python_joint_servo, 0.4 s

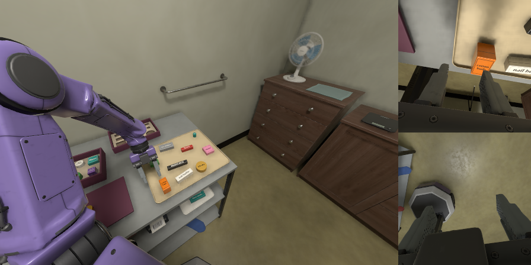R joints 153 -1 -41 78 48 -98 -10, 487 -471 304, 0 0 -100, 0 -100 0, 94. L joints 160 17 -25 120 26 -70 -137, 333 342 91, -26 -39 -88, 83 -56 0, 48. Torso joints 651. Base. Camera 128 34 596, 70 31 -65, 40 -92 0
right.servo_j([2.664, -0.011, -0.709, 1.356, 0.836, -1.709, -0.174])
right.gripper.move(0.094)
left.servo_j([2.795, 0.302, -0.431, 2.102, 0.462, -1.217, -2.399])
left.gripper.move(0.048)
torso.move(0.651)
base.move(0.000, 0.000, 0.000)

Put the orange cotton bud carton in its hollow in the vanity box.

right.servo_j([2.666, -0.011, -0.709, 1.358, 0.837, -1.710, -0.174])
left.servo_j([2.708, 0.298, -0.301, 2.113, 0.498, -1.131, -2.372])
